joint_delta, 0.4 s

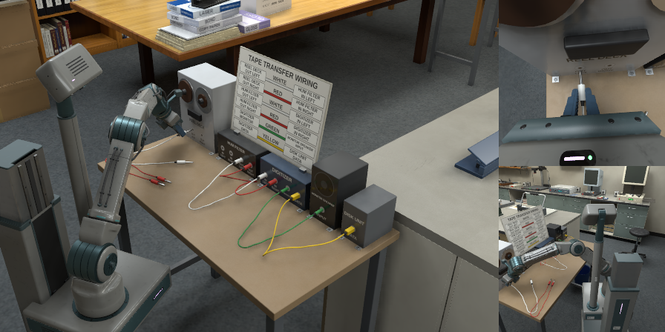R joints -94 42 22 62 -42 60 60, -62 705 58, 22 47 -85, 90 -43 0, 13. Torso joints 293. Base. Camera 975 -922 1086, -36 77 -53, 91 41 -1

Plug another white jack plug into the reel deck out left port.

R503514501473502507485487 B500500500
